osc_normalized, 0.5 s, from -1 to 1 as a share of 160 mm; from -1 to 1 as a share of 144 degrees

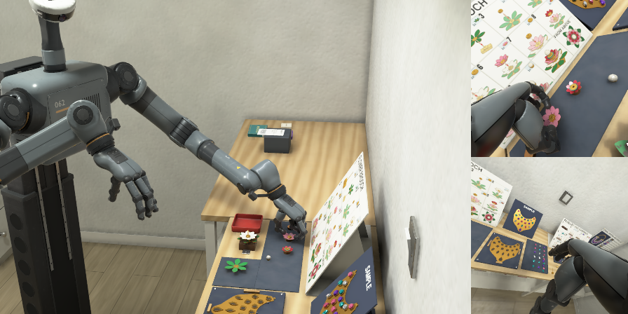R 540 -239 356, 0 0 -100, 100 0 0, 96, tips 17 -13 122, 29 106 123, 6 107 125, -18 107 121. L 650 344 11, -1 1 -100, -100 -5 1, 18, tips 17 -22 108, 26 -69 109, 6 -44 69, -13 -41 62. Base. Camera 1413 -1120 967, -51 77 -38, 84 55 -2

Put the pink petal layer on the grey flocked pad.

[0.000, 0.000, 0.000, 0.000, 0.000, 0.000, -1.00, 0.000, 0.000, 0.000, 0.000, 0.000, 0.000, 0.000, 0.000, 0.000, 0.000, 0.000, 0.000, 0.000, 0.000, 0.000, 0.000, 0.000, 0.000, 0.51, -0.006, 0.032, 0.008, 0.001, -0.044, 0.005, 0.000, 0.000, 0.006, 0.000, 0.000, 0.000, 0.000, 0.000, 0.000]
